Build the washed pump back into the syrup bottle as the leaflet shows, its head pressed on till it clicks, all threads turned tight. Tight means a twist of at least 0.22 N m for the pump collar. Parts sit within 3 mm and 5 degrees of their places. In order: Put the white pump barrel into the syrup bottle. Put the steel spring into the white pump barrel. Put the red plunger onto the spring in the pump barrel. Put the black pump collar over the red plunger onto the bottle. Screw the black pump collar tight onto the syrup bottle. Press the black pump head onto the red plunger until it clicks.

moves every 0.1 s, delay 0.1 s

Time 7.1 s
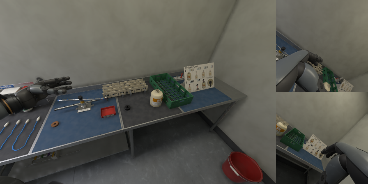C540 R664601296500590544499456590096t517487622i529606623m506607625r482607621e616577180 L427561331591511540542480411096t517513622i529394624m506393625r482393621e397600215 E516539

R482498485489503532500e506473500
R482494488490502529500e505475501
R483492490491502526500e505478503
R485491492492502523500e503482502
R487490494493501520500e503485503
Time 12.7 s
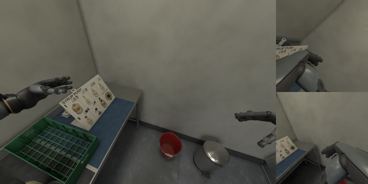C540 R608590304426567506509500600096t517487622i529606623m506607625r482607621e623550189 L428561331591511540541480411096t517513622i529394623m506393625r482393621e397600215 E516539

R498499498 L498499497 B507499495
R498499498 B503499501
B505499507
B509499516
B514499526
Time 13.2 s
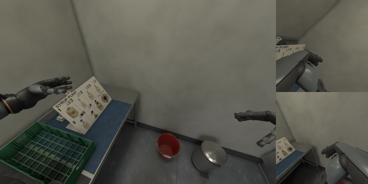C539 R608590304426567507509500600096t517487622i529606623m506607625r482607621e624550191 L427561331591511540542480411096t517513622i529394623m506393625r482393621e398600216 E516539

R501502505 L501502504 B519500538
B524500547
R499500503500499500500 L498501501 B528501557
R498499501 B531501565
B534502572
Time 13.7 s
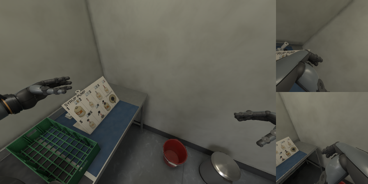C540 R608590305426567507509500600096t517487622i529606623m506607625r482607621e623550191 L427561331591511540542480411096t517513622i529394623m506393625r482393621e397600216 E516539

R499500501 B538503577
B541504583
B542504585
B544504585
L498500500 B545505586
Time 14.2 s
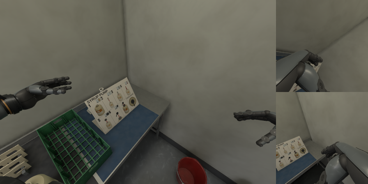C540 R607590305426567506508500600096t517487622i529606623m506607625r482607621e623550191 L427561331591511540542480411096t517513622i529394623m506393625r482393621e397600215 E516539

B547505589
B547505588
B547505585
R499500501 B546505585
B544505581
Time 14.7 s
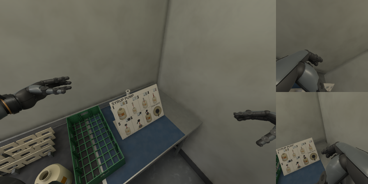C540 R608590305426567506508500600096t517487622i529606623m506607625r482607621e623550191 L427561331591511540542480411096t517513622i529394623m506393625r482393621e397600215 E516539

B543505575
B542505571
B539504566
R500500500 B535504560
B532503554
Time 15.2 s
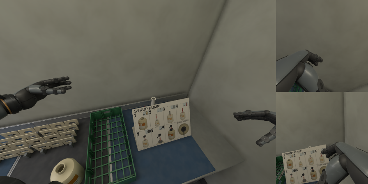C540 R607590305426567506508500600096t517487622i529606623m506607625r482607621e623549191 L427561331591511540542480411096t517513622i529394623m506393625r482393621e397600215 E516539

R500499497 B529503548
B525503541
L500500499 B521502535
B516502525
L501499499 B511502517
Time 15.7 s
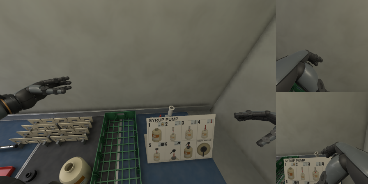C540 R608590304426567506508500600096t517487622i529606623m506607625r482607621e624550190 L427561331591511540542480411096t517513622i529394623m506393625r482393621e398600215 E516539

R501499497 B506502510
B502502506
L500499498 B500502509
B500502522
R499500501 L499500500 B500502537
